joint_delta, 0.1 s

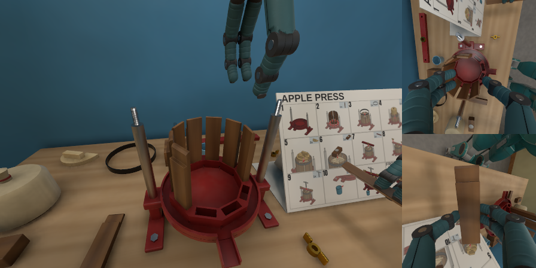R joints 69 89 -89 97 -42 58 70, 368 -329 147, -12 59 -80, -27 76 60, 31, tips 0 -24 144, 12 25 146, -12 25 146. L joints 96 25 -59 97 -98 99 -81, 415 -68 321, 16 -8 -98, -97 -17 -15, 48, tips 0 33 146, 12 -32 147, -12 -32 147. Torso joints 482. Base. Head 0 28. Camera 199 0 345, 88 0 -47, 0 -100 0

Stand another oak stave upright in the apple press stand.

R518484475425638576587486t500530486i500474490m500474490 L569436487426505492737501t500500500i500500500m500499500 B500500500
